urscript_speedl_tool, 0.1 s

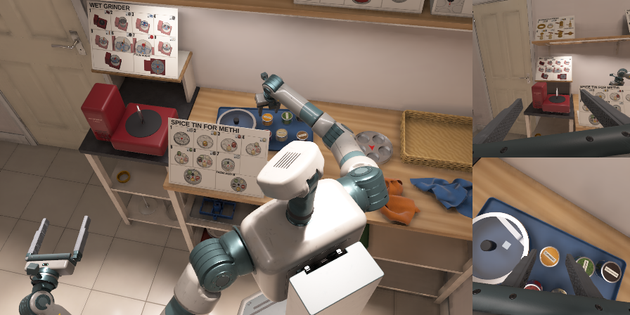R 61 1437 1307, -7 95 32, 98 0 21, 64. L -592 1122 597, 4 7 100, 99 -12 -3, 128. Base. Camera 1526, -5 81 59, 100 6 0

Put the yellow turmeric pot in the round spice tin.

speedl(in_tool([0.000, 0.000, 0.000, 0.00, 0.00, 0.00]), a=5) # right
rq_move(127) # right
speedl(in_tool([0.000, 0.000, 0.000, 0.00, 0.00, 0.00]), a=5) # left
rq_move(0) # left
set_base([0.000, 0.000, 0.00])
